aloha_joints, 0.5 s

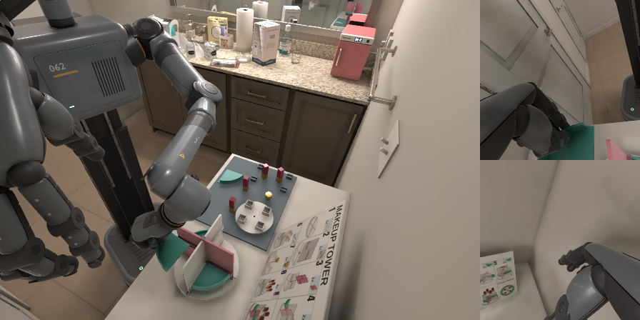R joints 103 49 -58 48 -107 94 -128, 702 -169 578, -3 23 -97, 86 -49 -14, 96, tips 17 -13 122, 29 106 123, 6 107 125, -18 107 121. L joints 66 16 -55 65 99 -86 -76, 536 -87 183, -2 -1 -100, 66 75 -2, 0, tips 17 -37 123, 24 -51 125, 6 -51 124, -14 -43 56. Torso joints 770. Camera 910 -172 769, -52 52 -68, 69 72 3
[1.153, 0.275, -0.955, 1.139, 1.724, -1.495, -1.331, 0.00, 0.017, -0.037, 0.123, 0.024, -0.051, 0.125, 0.006, -0.051, 0.124, -0.014, -0.043, 0.056, 1.790, 0.863, -1.018, 0.832, -1.873, 1.640, -2.240, 1.00, 0.017, -0.013, 0.122, 0.029, 0.106, 0.123, 0.006, 0.107, 0.125, -0.018, 0.107, 0.121, 0.770]

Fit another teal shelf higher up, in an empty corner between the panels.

[1.117, 0.278, -0.964, 1.134, 1.685, -1.430, -1.308, 0.00, 0.019, -0.052, 0.117, 0.023, -0.042, 0.122, 0.006, -0.045, 0.121, -0.013, -0.043, 0.056, 1.792, 0.860, -1.018, 0.829, -1.874, 1.640, -2.240, 1.00, 0.017, -0.013, 0.122, 0.029, 0.106, 0.124, 0.006, 0.107, 0.125, -0.018, 0.107, 0.121, 0.770]
